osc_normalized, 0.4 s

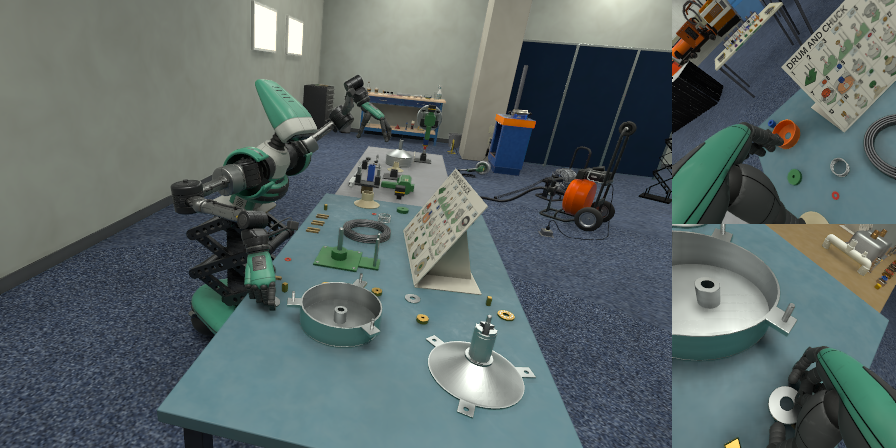R 460 -696 6, 15 20 -97, 44 -89 -12, 31, tips 16 15 107, 16 79 108, 6 43 74, -10 40 66, -22 39 60. L 517 88 339, 0 0 -100, -100 0 0, 96, tips 15 12 123, 21 -106 124, 4 -106 125, -13 -107 122, -28 -104 102. Base. Camera 837 -1521 598, -25 90 -37, 95 30 8

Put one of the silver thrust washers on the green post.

[0.002, -0.001, -0.036, 0.000, 0.000, 0.000, 0.37, 0.000, 0.000, 0.000, 0.000, 0.000, 0.000, 0.000, 0.000, 0.000, 0.000, 0.000, 0.000, 0.000, 0.000, 0.000, 0.000, 0.000, 0.000, 0.000, 0.000, 0.000, -1.00, 0.000, 0.000, 0.000, 0.000, 0.000, 0.000, 0.000, 0.000, 0.000, 0.000, 0.000, 0.000, 0.000, 0.000, 0.000, 0.000, 0.000, 0.000]
